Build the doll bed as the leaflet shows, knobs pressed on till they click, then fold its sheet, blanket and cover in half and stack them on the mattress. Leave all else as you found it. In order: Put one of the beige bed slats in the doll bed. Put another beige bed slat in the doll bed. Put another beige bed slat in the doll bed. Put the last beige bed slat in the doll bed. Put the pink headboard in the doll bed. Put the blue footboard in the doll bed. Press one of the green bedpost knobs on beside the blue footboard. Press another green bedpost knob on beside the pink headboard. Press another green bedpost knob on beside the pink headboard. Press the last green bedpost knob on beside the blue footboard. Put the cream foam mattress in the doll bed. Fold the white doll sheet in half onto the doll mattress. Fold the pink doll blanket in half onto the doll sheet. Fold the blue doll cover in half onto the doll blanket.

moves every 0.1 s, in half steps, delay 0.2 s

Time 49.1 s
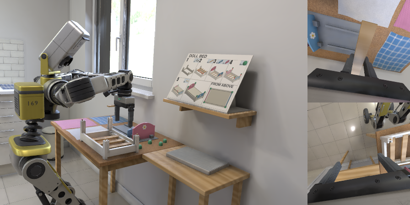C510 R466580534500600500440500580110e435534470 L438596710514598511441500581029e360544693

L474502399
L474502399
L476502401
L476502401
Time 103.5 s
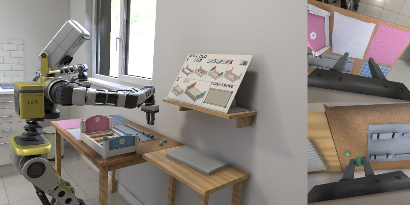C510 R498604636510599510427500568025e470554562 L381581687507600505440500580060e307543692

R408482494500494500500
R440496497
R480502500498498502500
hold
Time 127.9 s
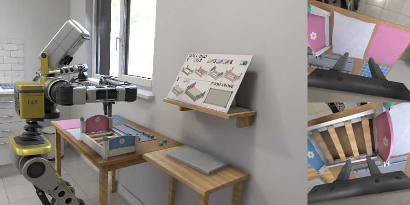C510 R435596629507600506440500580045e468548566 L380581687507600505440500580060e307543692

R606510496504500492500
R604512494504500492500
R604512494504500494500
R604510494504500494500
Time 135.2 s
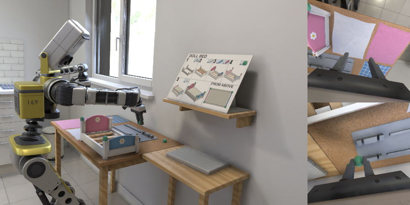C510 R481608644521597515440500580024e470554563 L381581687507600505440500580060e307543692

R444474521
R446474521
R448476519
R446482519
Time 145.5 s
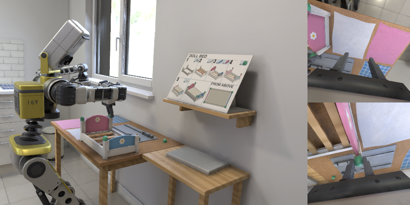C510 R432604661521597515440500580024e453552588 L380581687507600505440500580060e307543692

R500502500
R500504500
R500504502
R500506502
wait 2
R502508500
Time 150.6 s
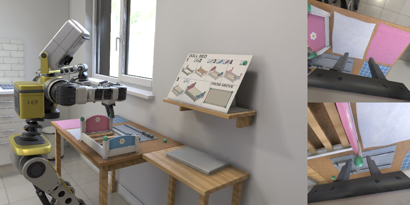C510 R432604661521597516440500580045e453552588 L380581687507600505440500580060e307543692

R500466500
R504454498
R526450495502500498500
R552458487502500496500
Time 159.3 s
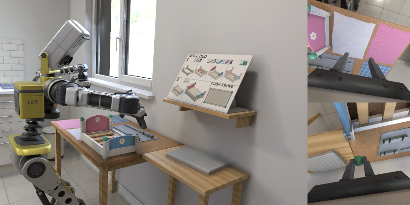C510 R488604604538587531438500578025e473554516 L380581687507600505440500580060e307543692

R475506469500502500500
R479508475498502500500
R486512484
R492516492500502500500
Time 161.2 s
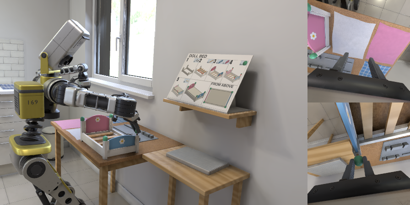C510 R481608595539587529440500580025e471555508 L380581687507600505440500580060e307543692

R500508498
R500510498
R500508500
hold
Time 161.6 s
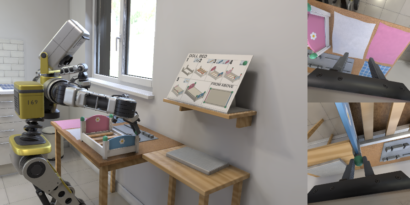C510 R481609595539587529440500580025e471556508 L380581687507600505440500580060e307543692

hold
hold
R500502500
R500504500
R500506500
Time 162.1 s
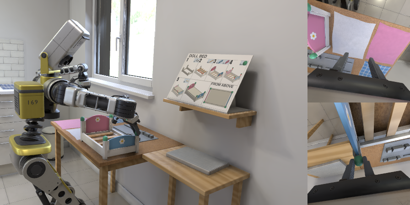C510 R481611595539587529440500580025e471556508 L380581687507600505440500580060e307543692

R500506500
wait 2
R502508500
R502510500
hold
R502512502
hold
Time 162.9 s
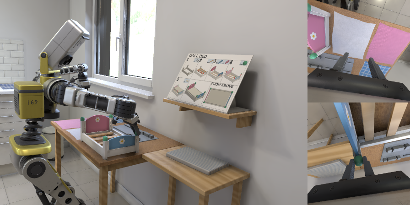C510 R481611595539587530440500580025e471557508 L380581687507600505440500580060e307543692

hold
R502514502
R502516502
R502518502
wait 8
R502520502
hold
hold
hold
R502522502
hold
hold
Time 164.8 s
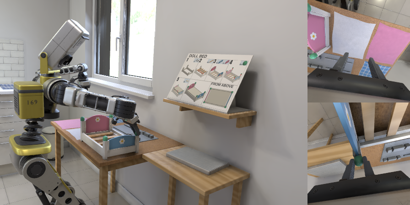C510 R481611595540587530440500580025e471557508 L380581687507600505440500580060e307543692

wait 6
R502518502
R502516502
R502512502
R500506502
R500502500
R500498500
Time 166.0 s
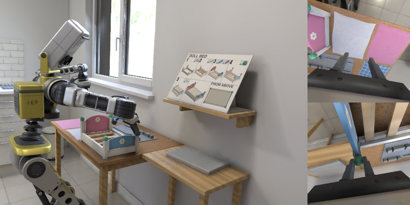C510 R481611595540587530440500580025e471557508 L380581687507600505440500580060e307543692

R500496500
R498494500
hold
hold
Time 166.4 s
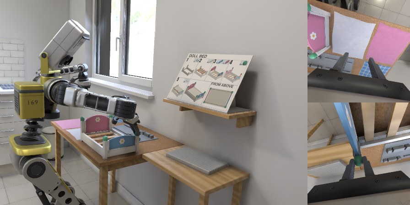C510 R481611595539587529440500580025e471557508 L381581687507600505440500580060e307543692

hold
R500496500
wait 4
R500498500
R500500500
R500502500
R500502500500500500523
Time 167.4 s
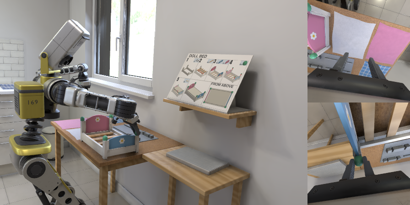C510 R481611595539587529440500580025e471557508 L381581687507600505440500580060e307543692

hold
hold
hold
R498502498
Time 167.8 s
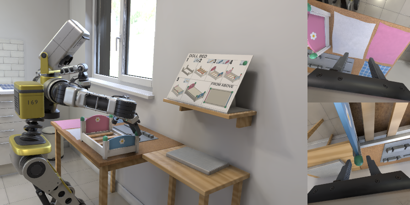C510 R481611595539587529440500580048e471557508 L380581687507600505440500580060e307543692

hold
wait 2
R498492500
R498482498500500500503
R498464496
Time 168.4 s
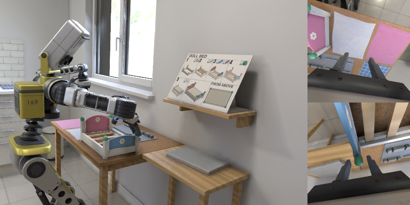C510 R481611595539587529440500580048e471557508 L380581687507600505440500580060e307543692

R504450492500502500504
R530456483502508498500
R561472473502514496506e491484476
R583492468502520496500e491486476
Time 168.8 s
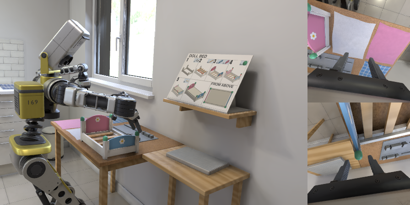C510 R481604594539587529440500580055e471554507 L380581687507600505440500580060e307543692

R595506466502522494506e491500478
R599514464502522494500e492506484
R601516464502522494506e496504492
R599516464502522492500
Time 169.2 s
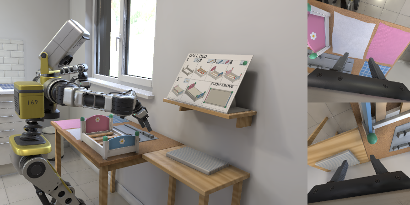C510 R497601588546585525452500588067e469552502 L380581687507600505440500580060e307543692

R597516466502520492504
R593518470502518494500
R589522476502514496500
R582526480502512496500
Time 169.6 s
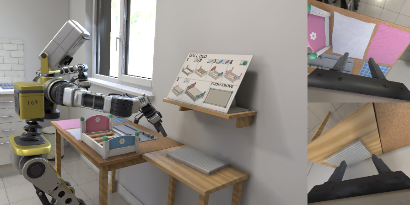C510 R518605580553583518466501594077e468553501 L380581687507600505440500580060e307543692

R576528484502510496503
R572532486
R568534490500504498500
R562534493
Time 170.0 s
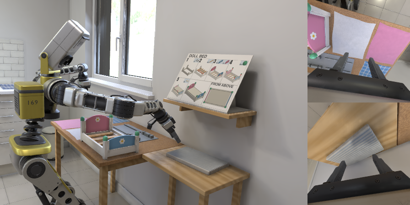C510 R537610575556581514476500597080e470556506 L380581687507600505440500580060e307543692

R558534497
R556534497
R552534497
R544530499
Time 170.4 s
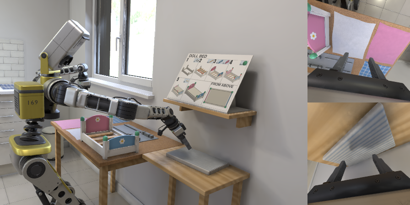C510 R551618573557581513478501597080e472559513 L380581687507600505440500580060e307543692

R536524501
R524516501
R514510500
R508504500
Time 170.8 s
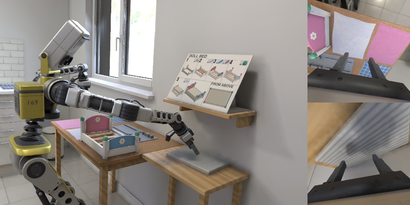C510 R562625572557581513478500597080e474563524 L380581687507600505440500580060e307543692

hold
hold
hold
hold
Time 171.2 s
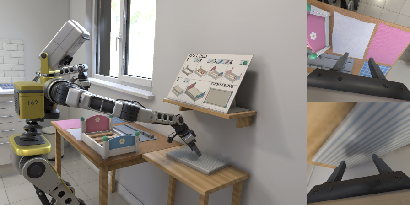C510 R563625572557581513477500597080e474564525 L380581687507600505440500580060e307543692

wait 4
R500504500
R500510500
R500516500
R500518500
R500518500
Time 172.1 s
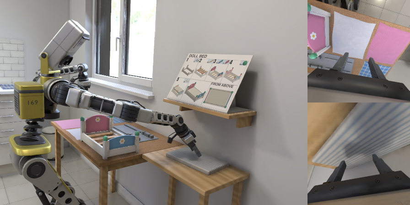C510 R563626572557581513477500597080e474564526 L380581687507600505440500580060e307543692

R500518500
R500516500
R500512502
R500506500
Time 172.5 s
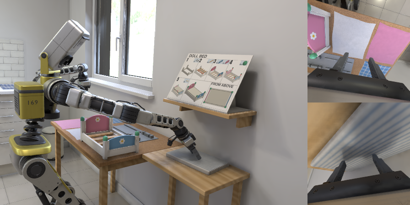C510 R563630572557581513478500597080e473566527 L380581687507600505440500580060e307543692

R500504500
hold
hold
R500502500
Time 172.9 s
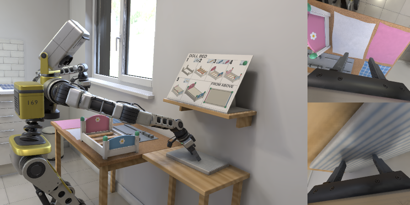C510 R563632572557581513477500597080e473567528 L380581687507600505440500580060e307543692

hold
hold
hold
R500502500
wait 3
R494502494
R486502490500502500500
R482502486
R480502484500502500500
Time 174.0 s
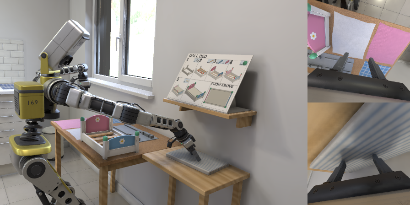C510 R563632572558581513477500597080e473567527 L380581687507600505440500580060e307543692

R478502481
R478502483500502502500
R482502486
R486502490
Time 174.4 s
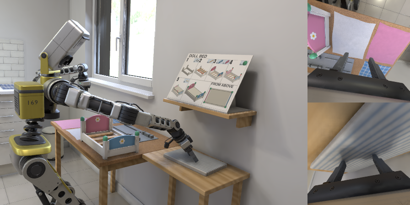C510 R558632569558580512479500598080e473566519 L380581687507600505440500580060e307543692

hold
R498502498
hold
hold
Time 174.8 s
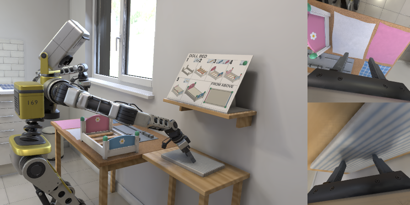C510 R555632567558581512480500598080e472565515 L380581687507600505440500580060e307543692

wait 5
R494500496500502500500
R486500490
R476502481500502500500
R473502477500502500500
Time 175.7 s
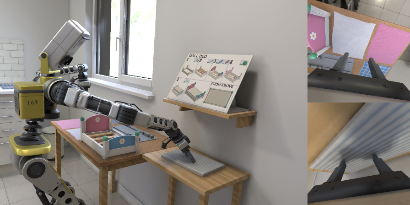C510 R555632566558581512480500598080e471564514 L381581687507600505440500580060e307543692

R469502475500504500500
R469502475
R467502475500502502500
R467504475500504502500
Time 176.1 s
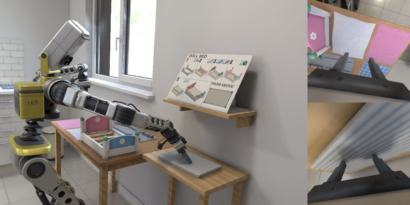C510 R549632562558581511482500598080e470563508 L380581687507600505440500580060e307543692

R469504475
R469504475500502500500
R469502475500502500500
R467502475500504502500
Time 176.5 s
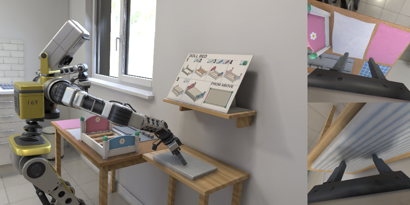C510 R542632557558581509484500599080e466562500 L380581687507600505440500580060e307543692

R469502475500504502500
R473502477
R480502484500502500500
R486504490
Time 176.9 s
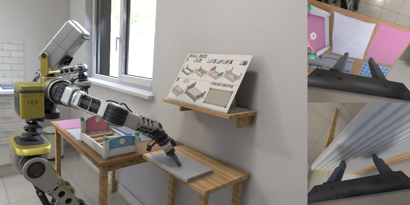C510 R535632551559581508486500599080e463560494 L380581687507600505440500580060e307543692

R492504496
hold
hold
hold
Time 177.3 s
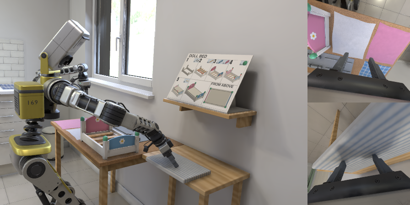C510 R532632549559580508487500599080e461559491 L380581687507600505440500580060e307543692

hold
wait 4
R494480496508502498500
R486458492518506496497
R480452488524508497500
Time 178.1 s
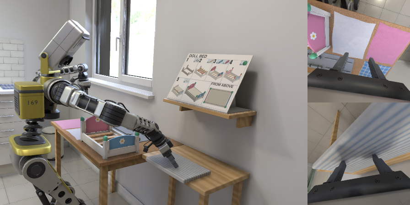C510 R532632549559580508487500599080e461559491 L380581687507600505440500580060e307543692

R478460485526510501500
R476470485526514503500
R478478485526516505500
R478486487526516507500
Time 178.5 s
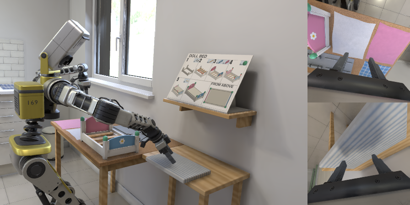C510 R528624546561578517493484599077e455555483 L380581687507600505440500580060e307543692

R480490488526516507500
R480492488526516509500
R478494487524516509497
R480496490524516509500
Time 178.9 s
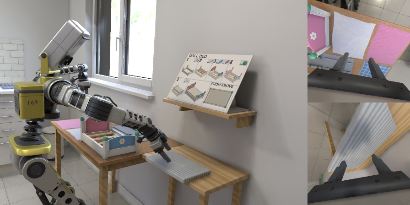C510 R523620543560576524506465594077e449551477 L380581687507600505440500580060e307543692

R482498492524516509500
R482498492524516511500
R482498492524516511500
R482498494524516511500
